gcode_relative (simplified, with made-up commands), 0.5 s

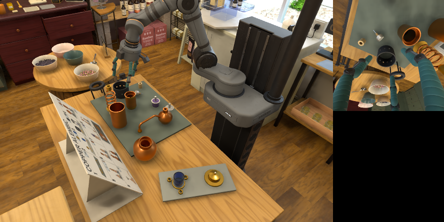R 437 -367 970, 19 -19 -96, 26 96 -13, 100. Base. Camera 827 571 1641, -43 -61 -67, -83 56 1

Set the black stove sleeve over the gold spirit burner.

G91 G1 X3.8 Y-17.1 Z-19.2 A-0.1 B-0.2 C-0.7 S99.9
